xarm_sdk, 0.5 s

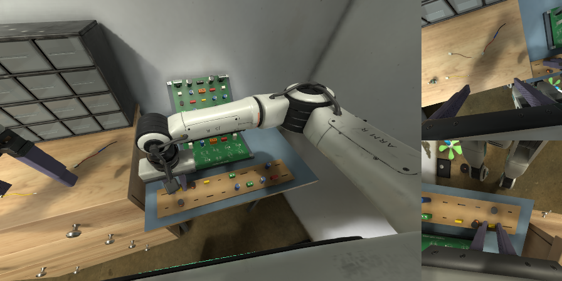R 346 67 879, 0 -1 -100, -13 99 -1, 27. L 330 350 1036, 0 0 -100, 0 -100 0, 128. Base. Head -8 49. Camera 147 -11 1330, 65 -9 -75, -14 -99 0
right.set_servo_cartesian([346.0, 67.3, 879.2, -179.6, 0.0, -172.6])
right.set_gripper_position(178)
left.set_servo_cartesian([330.0, 350.1, 1036.4, -179.9, -0.1, -0.2])
left.set_gripper_position(850)
base.move(0.0, 0.0, 0.0)
head.move(-8.0, 48.9)

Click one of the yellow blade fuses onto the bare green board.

right.set_servo_cartesian([346.7, 66.9, 888.6, -179.7, 0.0, -172.5])
right.set_gripper_position(0)
